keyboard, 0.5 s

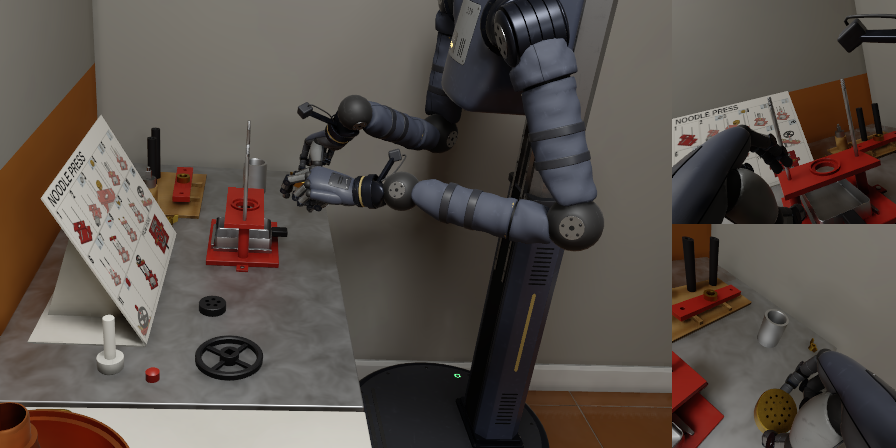R -11 618 1554, -23 97 -8, -32 0 95, 28, tips 15 17 124, 15 74 125, 6 45 63, -10 43 56, -22 42 51. L -15 582 1344, -53 71 46, 82 56 8, 42, tips 15 -19 125, 23 -75 126, 6 -76 125, -10 -41 66, -21 -39 60. Base. Camera 738, 4 42 90, 100 -9 0

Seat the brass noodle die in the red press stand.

R> a24 r15 s89 q19 x15
